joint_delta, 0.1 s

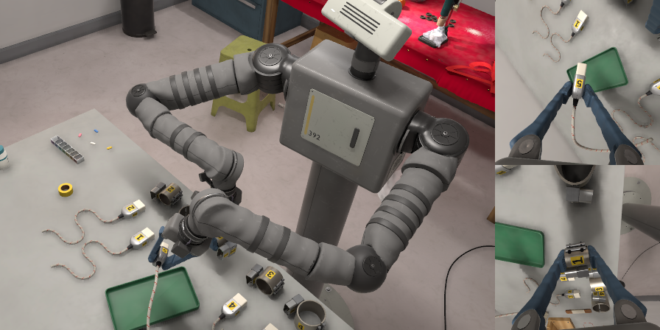R joints 66 48 -84 135 -148 105 152, 372 -140 870, 11 10 -99, -98 18 -9, 38. L joints 71 4 -68 81 -140 92 -114, 571 -168 972, 16 -46 -87, -36 80 -49, 21. Camera 1060 340 1956, -62 -38 -69, -59 80 8

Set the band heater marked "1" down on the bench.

R415496521485493450577462 L500500500500500500500480
